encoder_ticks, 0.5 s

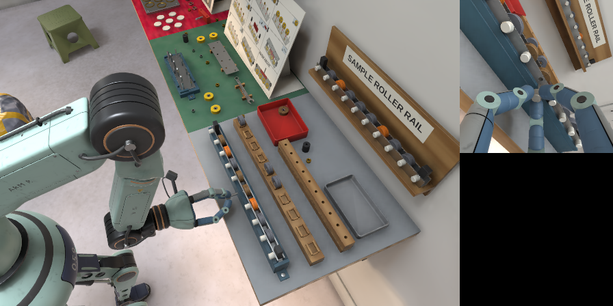R joints 7 58 139 -7 -105 57, 463 -39 60, 99 -1 -17, 7 -86 50, 8, tips 0 -12 146, 11 6 146, -10 6 146. Torso joints 272. Base. Camera 363 -402 778, 19 55 -81, 92 -39 -5
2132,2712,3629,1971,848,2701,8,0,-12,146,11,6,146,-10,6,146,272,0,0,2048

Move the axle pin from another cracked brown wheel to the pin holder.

2136,2500,3693,1953,1150,2530,0,0,0,140,-4,-2,137,4,-2,137,272,0,0,2048
